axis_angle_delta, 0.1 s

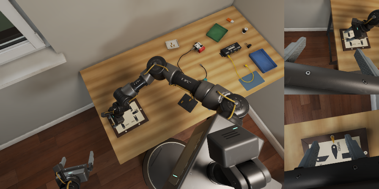R 557 7 72, 18 37 -91, 90 -43 0, 58. L 509 243 377, 50 -50 -71, -71 -71 0, 110. Base. Camera 260 101 1188, 20 -30 -93, -84 -55 -1

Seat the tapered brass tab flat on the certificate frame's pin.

right position: -0.6 -1.2 3.4; rotation: 0.92 -0.39 0.00 7.3; gripper: 7.0
left position: 0.0 0.0 0.0; rotation: 0.86 -0.10 0.49 0.1
base: 0.0 0.0 0.0
